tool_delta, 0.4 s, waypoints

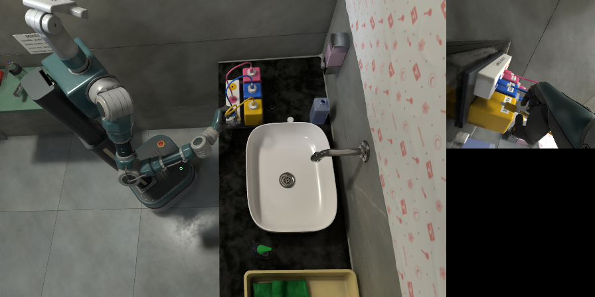R -61 1221 657, 92 23 33, -30 -15 94, 9, tips 17 30 105, 18 64 107, 6 43 73, -10 40 65, -21 39 59. Base. Camera 1348, -9 92 38, 100 10 0

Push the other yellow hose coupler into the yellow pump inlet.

R500501513501496499502t500499501i499502501m500500501r500500501l500500501 B500500500
